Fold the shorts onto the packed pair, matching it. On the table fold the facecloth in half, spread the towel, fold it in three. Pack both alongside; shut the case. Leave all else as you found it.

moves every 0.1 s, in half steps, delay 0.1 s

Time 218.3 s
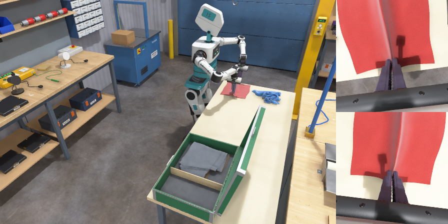C535 R647822786507599512589500454004e590747725 L676822842493599488411500546004e689738923

R499458498 L503458501500502500500
R497460499 L503462501
R497476499 L503476501
R499494498
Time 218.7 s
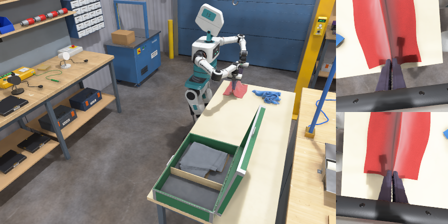C535 R647813786507599513588500453004e590743724 L676813842493599487412500547004e688734924

hold
hold
R505482496 L506484498
R510464494 L510466494502500499500
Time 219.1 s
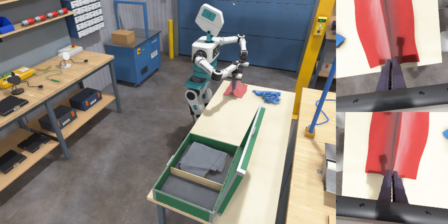C535 R647813786506599513588501453004e590743724 L676813842493599487412500547004e688734924

R512458493498502501500 L514458492
R512460493 L514458492
R512460493 L514458492e501478493
R513458495 L514460492e501476493
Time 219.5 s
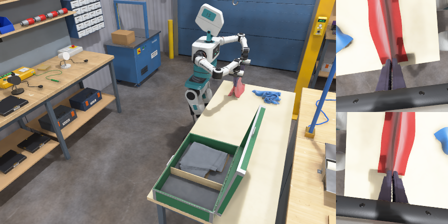C535 R650803785506599512588500452004e591739724 L679803840493599488412500547004e689730923

R513458495 L516460491
R512462493 L512462493
R507478495 L507476495
R502492499
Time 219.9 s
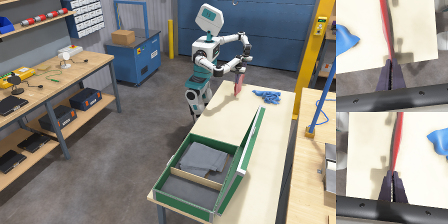C535 R652795784506599512588500453004e593734725 L682795838493599488412500547004e689726922

hold
R500500500
L500500500
hold
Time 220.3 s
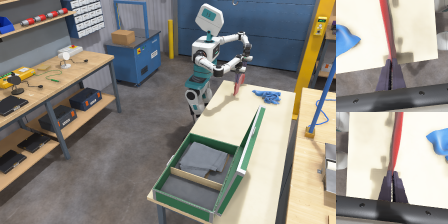C535 R652794784506599512588500453004e593734725 L682795838493599488412500547004e689726921

B500500496
B500500484
B500500467
L499500498 B500500451
